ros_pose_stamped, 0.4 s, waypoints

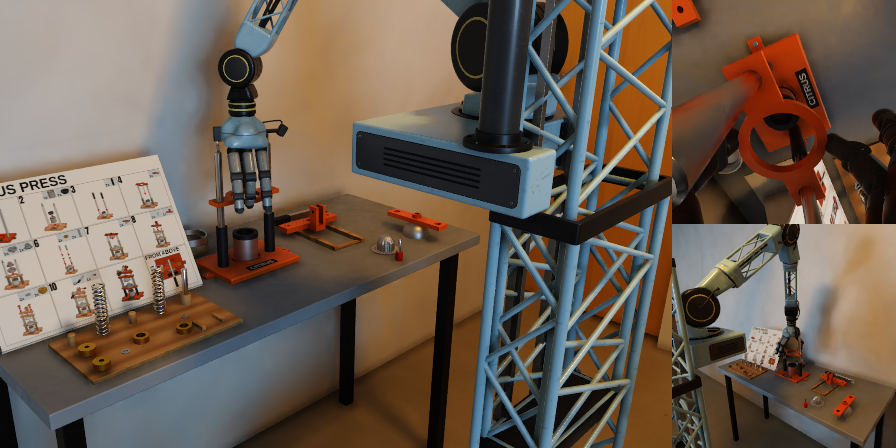R 657 70 176, -3 2 -100, -89 45 3, 82, tips 0 -55 176, 30 95 176, 0 50 178, -30 94 176. Base. Camera -520 963 629, 66 -67 -34, -71 -71 1
pose: {position: {x: 0.6566, y: 0.0696, z: 0.1763}, orientation: {x: 0.525, y: -0.851, z: -0.016, w: 0.006}}
gripper: {position: 0.0816}
thumb: {thumb_x: 0.0000, thumb_y: -0.0549, thumb_z: 0.1760}
index: {index_x: 0.0303, index_y: 0.0946, index_z: 0.1762}
middle: {middle_x: 0.0000, middle_y: 0.0500, middle_z: 0.1780}
ring: {ring_x: -0.0303, ring_y: 0.0944, ring_z: 0.1763}
base: {forward: 0.0000, left: 0.0000, turn_left: 0.000}

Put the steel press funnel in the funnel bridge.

pose: {position: {x: 0.6565, y: 0.0694, z: 0.1324}, orientation: {x: 0.525, y: -0.851, z: -0.013, w: 0.004}}
gripper: {position: 0.0668}
thumb: {thumb_x: 0.0000, thumb_y: -0.0447, thumb_z: 0.1751}
index: {index_x: 0.0303, index_y: 0.0958, index_z: 0.1760}
middle: {middle_x: 0.0000, middle_y: 0.0342, middle_z: 0.1761}
ring: {ring_x: -0.0303, ring_y: 0.0946, ring_z: 0.1767}
base: {forward: 0.0001, left: 0.0000, turn_left: 0.000}
